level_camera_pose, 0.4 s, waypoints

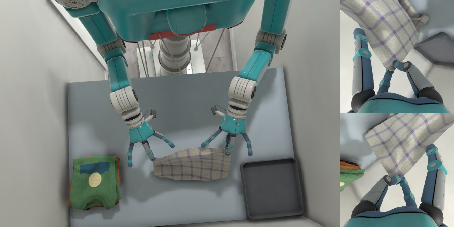R -63 927 -17, 35 52 -78, 21 -86 -47, 0, tips 0 7 119, 76 0 121, 0 10 127, -75 0 122. L 192 927 1, -12 52 -84, 9 85 51, 0, tips 0 -5 120, 82 0 119, 0 -10 126, -75 0 122. Base. Camera 1932, 0 99 13, 100 0 0
R484732246535552422521414453000t500500500i500500500m500500500r500500500 L548732250488552416509585551000t500500500i500500500m500500500r500500500 B500500500

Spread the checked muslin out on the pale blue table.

R484741256533560427524420445000t500525474m500451443r499500499 L548740261484560421514580558000t500472472i502500498m500547445
